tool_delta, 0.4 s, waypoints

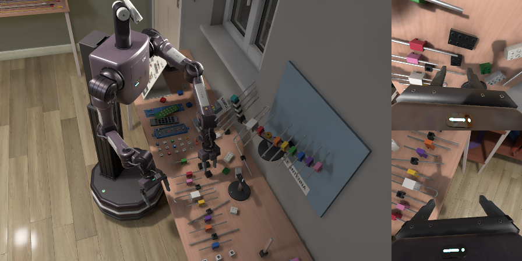R -57 1340 821, 34 88 -34, -71 0 -71, 110. L 197 1383 1035, 14 96 -24, 87 0 50, 50. Base. Camera 1448, 6 73 68, 100 -9 0

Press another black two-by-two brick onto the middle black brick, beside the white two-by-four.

R500500500500499499500 L505500519500500500500 B500500500
